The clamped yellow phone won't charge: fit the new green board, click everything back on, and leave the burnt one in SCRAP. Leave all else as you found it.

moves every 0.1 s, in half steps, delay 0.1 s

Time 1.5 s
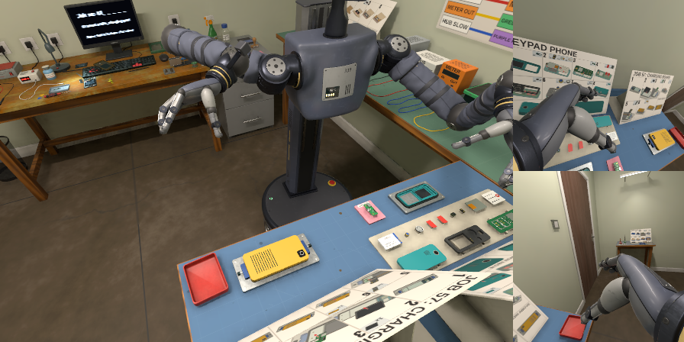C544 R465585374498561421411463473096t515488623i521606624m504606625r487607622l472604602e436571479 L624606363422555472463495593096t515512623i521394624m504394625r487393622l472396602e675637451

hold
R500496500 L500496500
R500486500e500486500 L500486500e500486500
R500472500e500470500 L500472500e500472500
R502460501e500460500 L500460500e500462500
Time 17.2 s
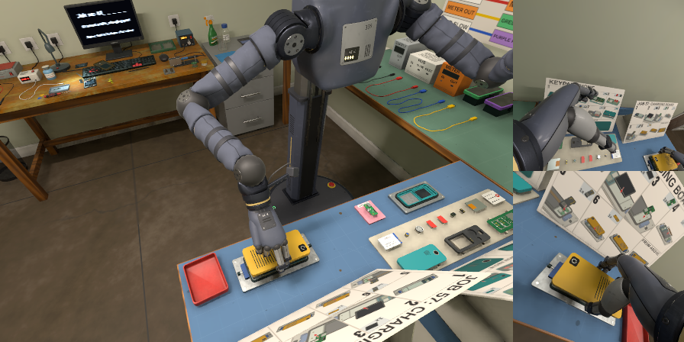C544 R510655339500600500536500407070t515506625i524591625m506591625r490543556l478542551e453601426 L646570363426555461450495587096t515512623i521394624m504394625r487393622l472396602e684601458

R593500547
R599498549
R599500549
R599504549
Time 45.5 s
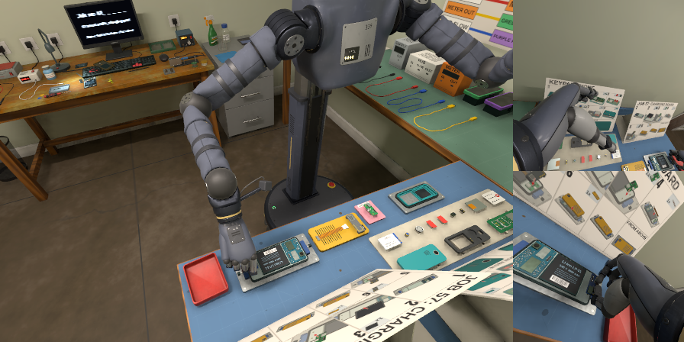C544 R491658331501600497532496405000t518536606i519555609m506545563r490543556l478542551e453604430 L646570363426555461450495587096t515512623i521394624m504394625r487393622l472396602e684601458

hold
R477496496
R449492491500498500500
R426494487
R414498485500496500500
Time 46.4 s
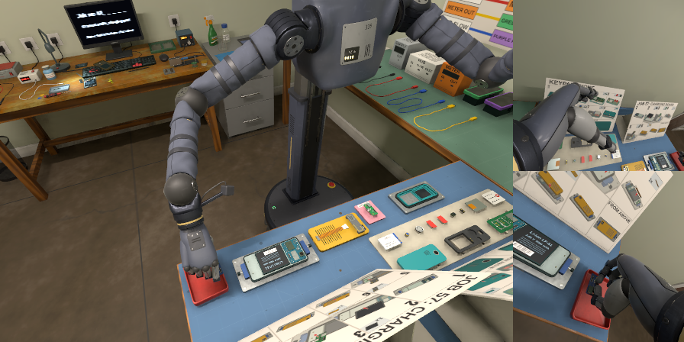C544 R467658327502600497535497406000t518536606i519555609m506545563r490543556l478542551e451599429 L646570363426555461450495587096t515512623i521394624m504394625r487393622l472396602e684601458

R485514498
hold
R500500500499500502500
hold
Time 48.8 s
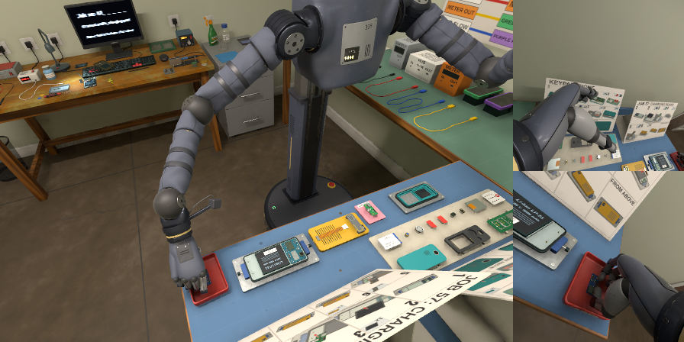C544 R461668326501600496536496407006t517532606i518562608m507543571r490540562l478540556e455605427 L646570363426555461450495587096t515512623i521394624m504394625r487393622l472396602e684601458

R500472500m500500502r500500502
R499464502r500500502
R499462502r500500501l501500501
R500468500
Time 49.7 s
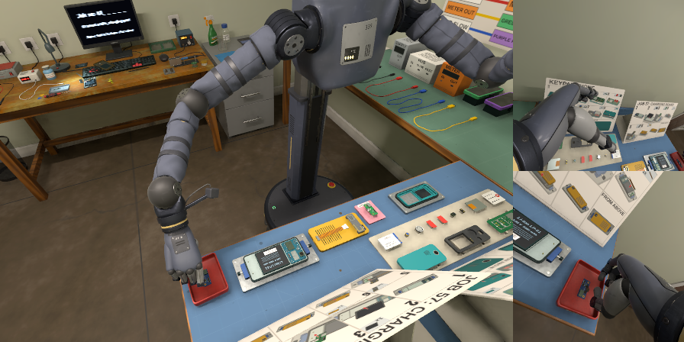C544 R461658326501600496536496407006t517532606i518562608m507543574r490540566l478539559e452600428 L646570363426555461450495587096t515512623i521394624m504394625r487393622l472396602e684601458

R522484510t499488501i498512500
R542470520t497486502i498515500
R566464529495500497500t498489501
R584468538489500496500t498493500
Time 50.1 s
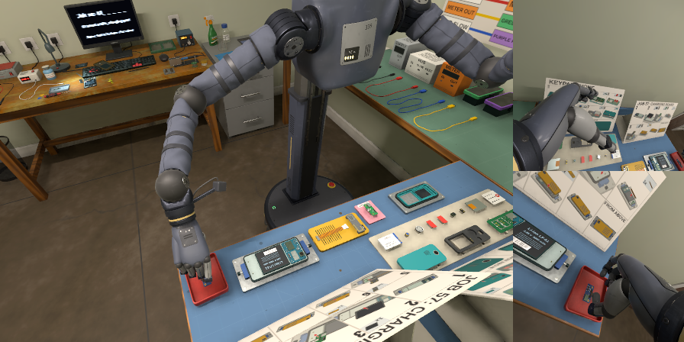C544 R467654329501600496536496407024t516520608i516575608m507543574r490540566l478539559e450598430 L646570363426555461450495587096t515512623i521394624m504394625r487393622l472396602e684601458

R590472544482500492500
R592474545477500489500t501499500i500501500
R592478545472500488500t501500500
R592480545472500488500
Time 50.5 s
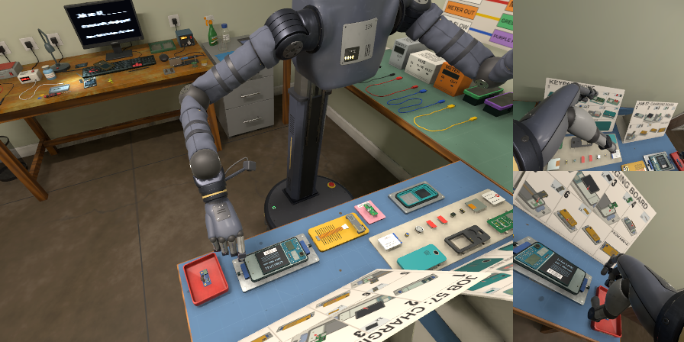C544 R487648338507598480535479409030t515516608i516578608m507543574r490540566l478539559e450604443 L646570363426555461450495587096t515512623i521394624m504394625r487393622l472396602e684601458

R594482546474500489500
R595486544474498489500
R595492544472498488500
R595496544477500489500
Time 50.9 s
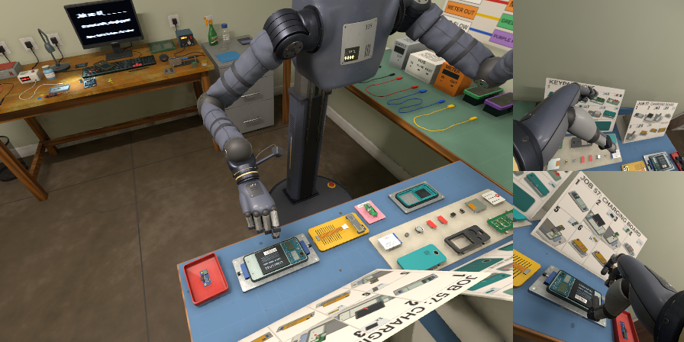C544 R511644348515590458533456417030t516516607i516578608m507543574r490540566l478539559e463622460 L646570363426555461450495587096t515512623i521394624m504394625r487393622l472396602e684601458

R598496543490500494500
R600498540504500500500
R599506537519500507500
R597510536526500511500
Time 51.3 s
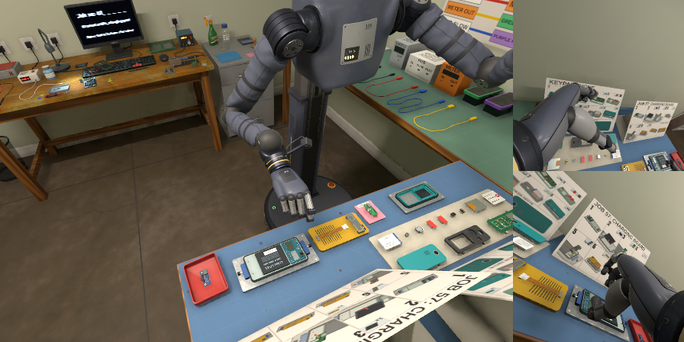C544 R530644355516589457531454417030t516516607i516578608m507543574r490540566l478539559e476632465 L646570363426555461450495587096t515512623i521394624m504394625r487393622l472396602e684601458

R594510537528500512500
R594514537531500511500
R596518538531498511500
R597520536529498510500
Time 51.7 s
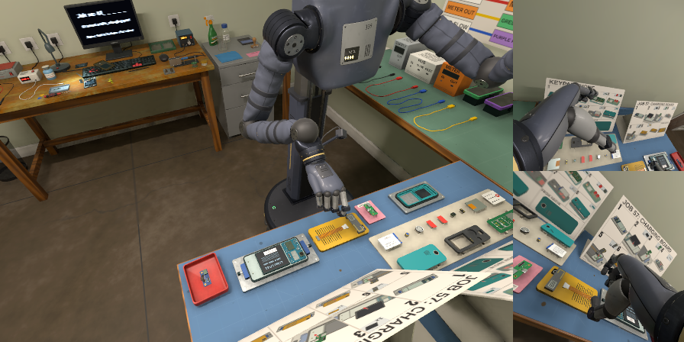C544 R550647364509597477534475409030t516516607i516578608m507543574r490540566l478539559e493641456 L646570363426556461450495587096t515512623i521394624m504394625r487393622l472396602e684601458

R595524535528500512500e567512442
R594526534528500512500e549502432
R586528534521500508500e534498446
R579530532e520496461
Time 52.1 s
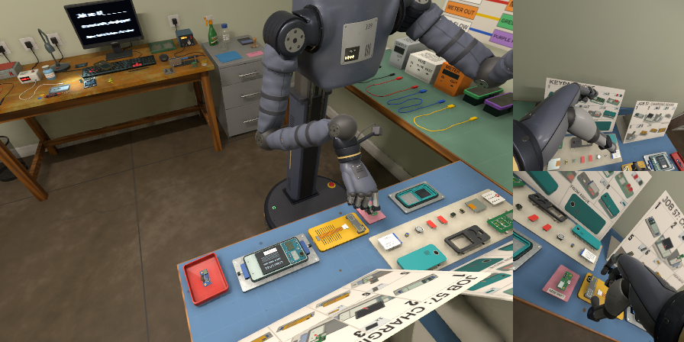C544 R571652372501600497535497407030t516516607i516578608m507543574r490540566l478539559e507644443 L646570363426555461450495587096t515512623i521394624m504394625r487393622l472396602e684601458

R557532526e510498483
R533528515
R514518508
R505506503
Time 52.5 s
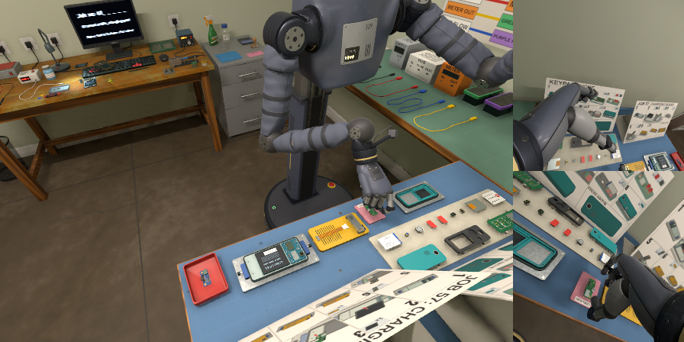C544 R582659377500600499535499406030t516516607i516578608m507543574r490540566l478539559e511644439 L646570363426555461450495587096t515512623i521394624m504394625r487393622l472396602e684601458

R500500500502500501500
hold
hold
R498518499500496500500
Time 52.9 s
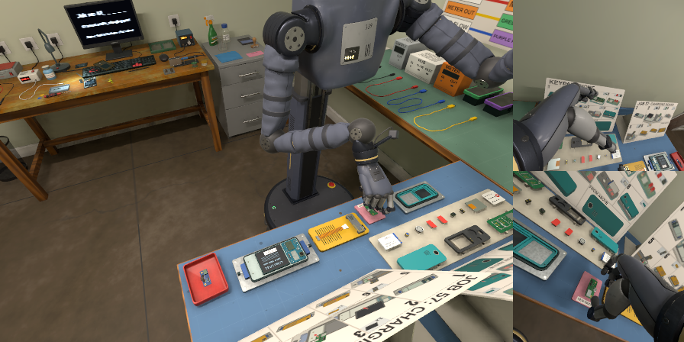C544 R582659377500600500535500406030t516516607i516578608m507543574r490540566l478539559e511644439 L646570363426555461450495587096t515512623i521394624m504394625r487393622l472396602e684601458

R497536498500494500500
R496540500
R500530500
R502518501
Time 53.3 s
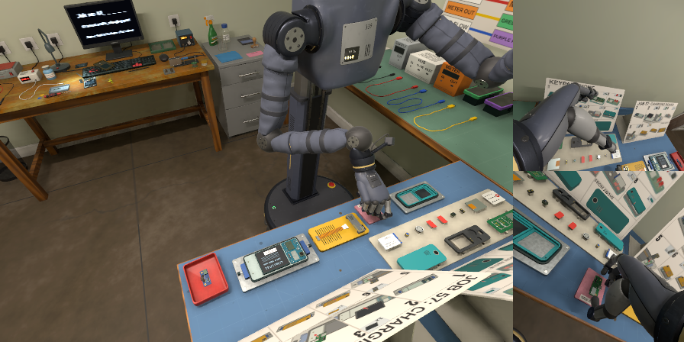C544 R581666377499600500538501407030t516516607i516578608m507543574r490540566l478539559e509644441 L646570363426555461450495587096t515512623i521394624m504394625r487393622l472396602e684601458

hold
hold
hold
Rt501504499i501495500
hold
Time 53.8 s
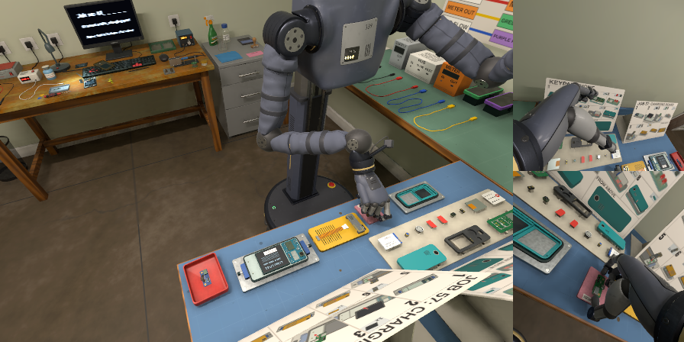C544 R582667377500600500538500407030t516516607i516578608m507543574r490540566l478539559e509644442 L646570363426555461450495587096t515512623i521394624m504394625r487393622l472396602e684601458

hold
Rt501504500i500498500
Rt500501499i500498499
Rt500503499i500496498m500500498r500500498l501501498
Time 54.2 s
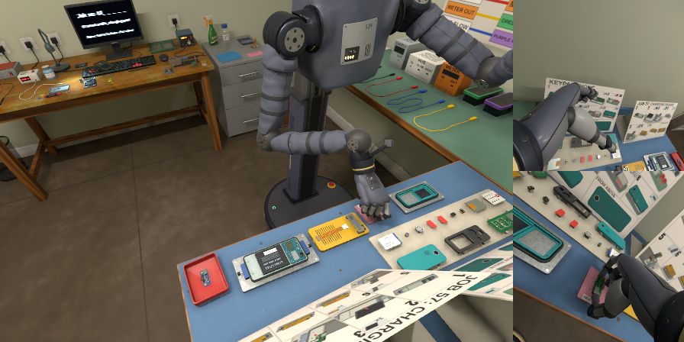C544 R582667377500600500538500407025t517519607i517574608m507543574r490540566l478539559e509644442 L646570363426555461450495587096t515512623i521394624m504394625r487393622l472396602e684601458

Rm500500497r500500497
Rm500500497l501500497
Rt500503500i500497500m500500497r500500497l500500498
R498498499m500500497r500500497l500500498
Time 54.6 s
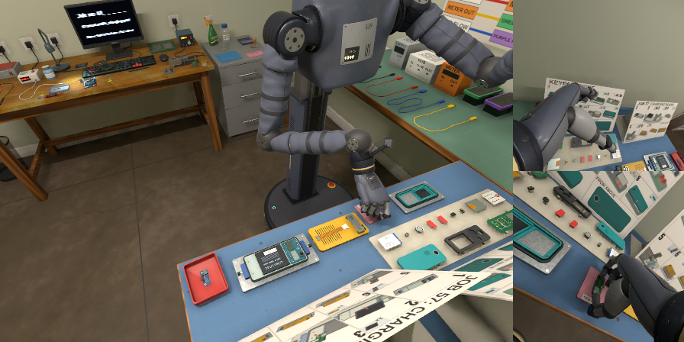C544 R582667377500600500538500407023t516521606i517572606m507543571r490540563l479539557e509644441 L646570363426555461450495587096t515512623i521394624m504394625r487393622l472396602e684601458

R498492499t500503500i500496500m500500497l500500498
R500488500t500504499m500500497r500501498l500501498
R501484503i501496499m500501498r500501498l500501498
R501482503t501504499i501496499m500501498
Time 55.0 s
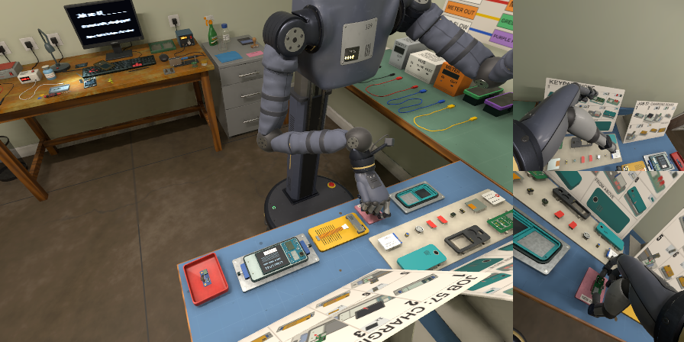C544 R581665377499600500538500407021t516522606i517571607m507543567r490541560l479540554e509644441 L646570363426555461450495587096t515512623i521394624m504394625r487393622l472396602e684601458

R500480500r500501499
R500480500
R500478500t500504499i500496499
R500482500
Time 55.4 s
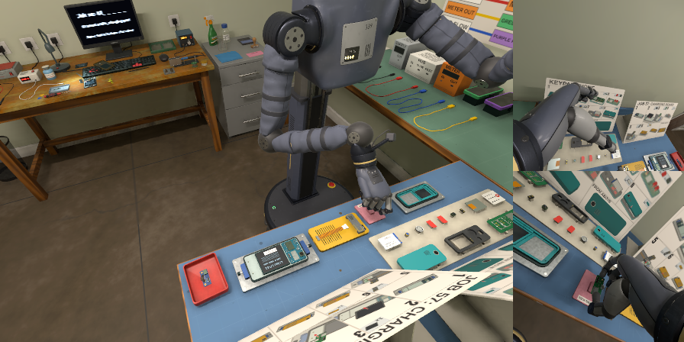C544 R581661377500600500538500407020t517523606i517570607m507544566r490542559l479541553e510644440 L646570363426555461450495587096t515512623i521394624m504394625r487393622l472396602e684601458

R500490500
hold
R500500500
hold
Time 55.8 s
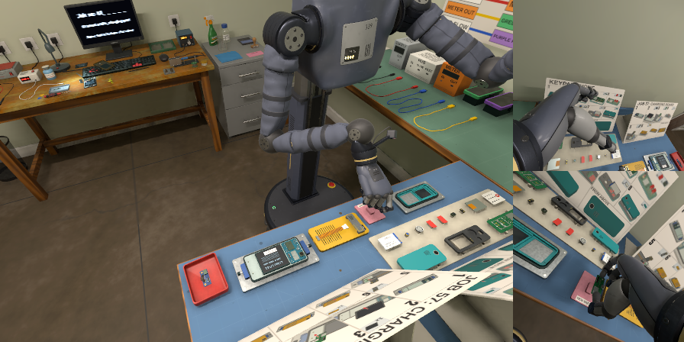C544 R581659377500600500538500407020t517523606i517571608m507544566r490542559l479541553e510644439 L646570363426555461450495587096t515512623i521394624m504394625r487393622l472396602e684601458

R488496493
R464488482499500497500
R438488468500500496500
R418494459500500496500
R409496454500500496500
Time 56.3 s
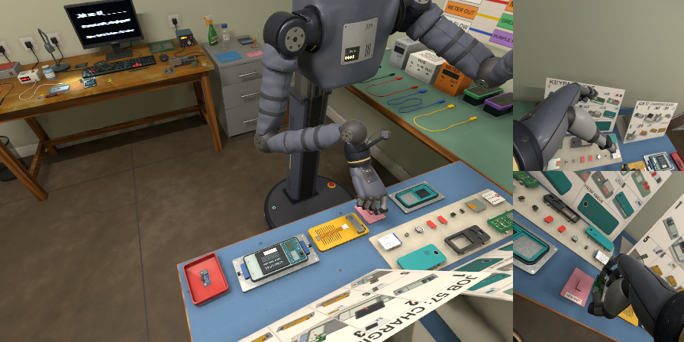C544 R574657373501600500538500407020t517523606i517571608m507544566r490542559l479541553e505643438 L646570363426555461450495587096t515512623i521394624m504394625r487393622l472396602e684601458

R405498452500500496500
R405500452500500496500
R405500452500500496500
R404500451500500496500
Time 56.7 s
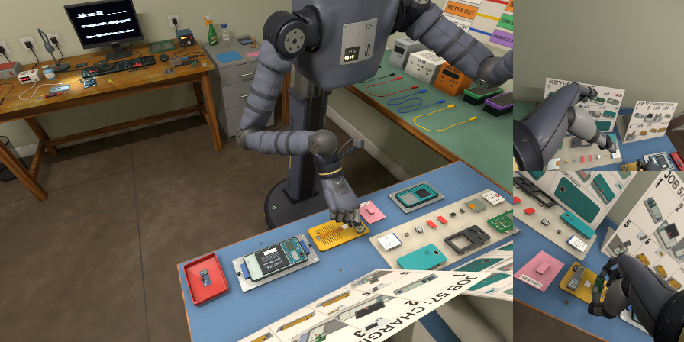C544 R554657363505600500538499407020t517523606i517571608m507544566r490542559l479541553e489638438 L646570363426555461450495587096t515512623i521394624m504394625r487393622l472396602e684601458

R404500451498500496500
R405500452498500496500
R405500452500500496500
R405500452500502496500
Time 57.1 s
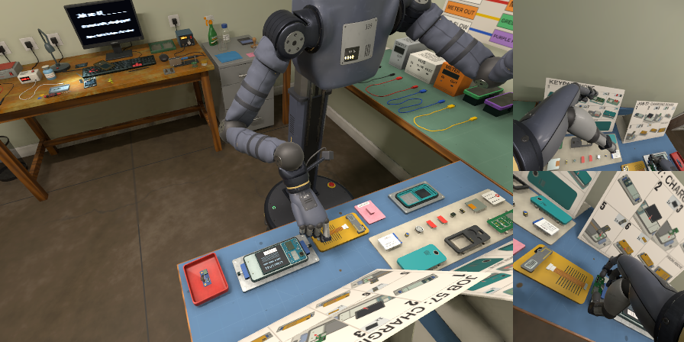C544 R533657352508600500538497408020t517523606i517571608m507544566r490542559l479541553e476631438 L646570363426555461450495587096t515512623i521394624m504394625r487393622l472396602e684601458

R405500452500502496500
R405500452500500496500
R405500452
R409506454499500497500
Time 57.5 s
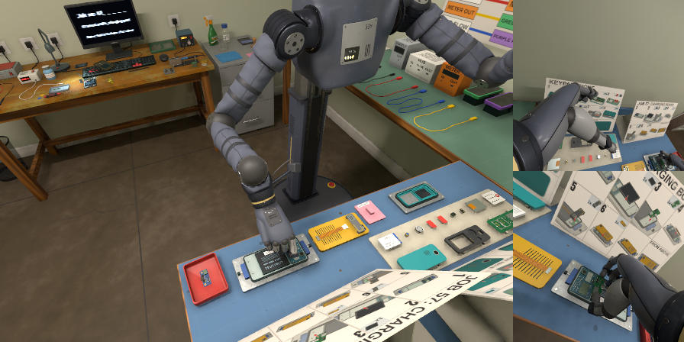C544 R512657342512599500538496407020t517523606i517571608m507544566r490542559l479541553e468624436 L646570363426555461450495587096t515512623i521394624m504394625r487393622l472396602e684601458

R416512458499500497500
R438520468499500497500
R468530484
R490526494
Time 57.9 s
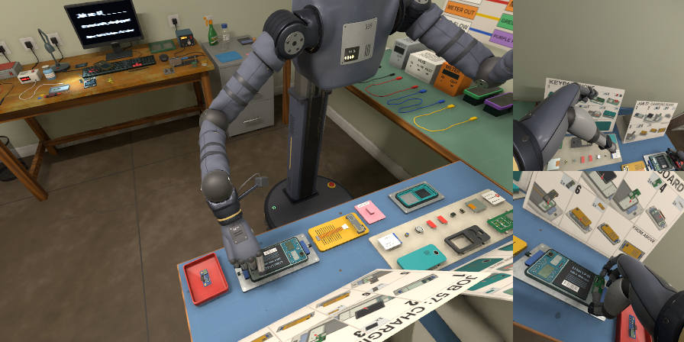C544 R495660333514599500538495408020t517523606i517571608m507544566r490542559l479541553e464619432 L646570363426555461450495587096t515512623i521394624m504394625r487393622l472396602e684601458

R500512500
hold
hold
R499502502
